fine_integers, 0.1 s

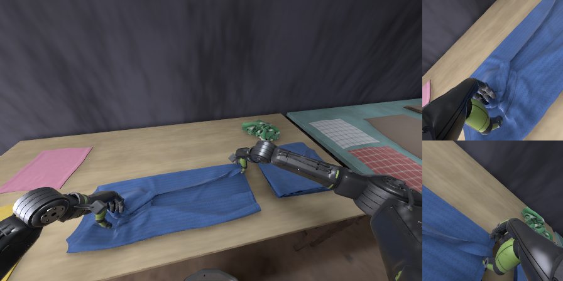R 546 -139 837, 0 1 -100, 98 21 0, 43, tips 15 18 124, 21 75 125, 4 76 125, -12 75 122, -28 75 110. L 311 337 851, -20 -5 -98, -98 5 20, 42, tips 15 -18 124, 21 -74 125, 4 -76 125, -13 -74 121, -28 -76 109. Base. Head 0 40. Camera 106 1 1370, 77 0 -64, 0 -100 0
54598,-13880,83740,-19705,-24409,-138,4282,1488,1779,12420,2078,7542,12536,414,7580,12516,-1233,7457,12160,-2796,7462,10987,31110,33720,85107,20387,-21425,-1595,4154,1549,-1833,12416,2139,-7403,12540,398,-7570,12538,-1264,-7376,12147,-2822,-7581,10923,0,0,0,-2,6986

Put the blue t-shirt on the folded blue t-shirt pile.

54595,-13874,83739,-19705,-24408,-136,4144,1488,1879,12420,2142,7531,12509,389,7516,12509,-1220,7482,12149,-2707,7791,10932,31110,33720,85099,20387,-21422,-1594,4176,1529,-1725,12394,2147,-7450,12601,398,-7487,12537,-1264,-7576,12147,-2755,-7744,10877,2,1,0,15,6985
